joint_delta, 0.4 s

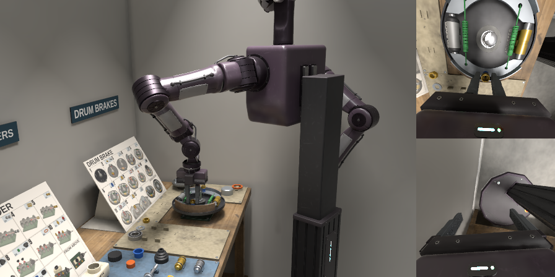R joints -56 1 1 92 0 -36 135, 26 -233 727, 0 -1 -100, -71 71 -1, 110. L joints 74 69 -120 125 -53 -29 76, 267 265 945, 0 0 -100, -87 -49 0, 25. Torso joints 923. Base. Camera -675 1167 1502, 67 -70 -24, -73 -68 -2

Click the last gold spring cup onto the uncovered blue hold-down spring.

L515515511520472507513482 B500500500
